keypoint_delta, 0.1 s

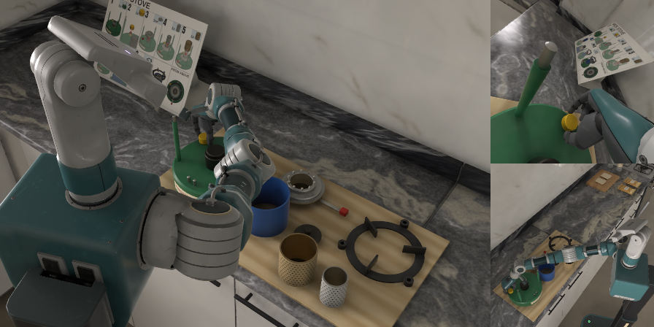R -121 1058 1264, 0 100 0, -49 0 87, 21, tips 9 21 125, 20 70 125, 7 45 69, -10 42 62, -21 41 56. Base. Camera 1150, 0 68 74, 100 0 0

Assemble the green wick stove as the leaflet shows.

R500500500495500510506500490t486509500i513491500m500500499r500500500l500500500 B500500500
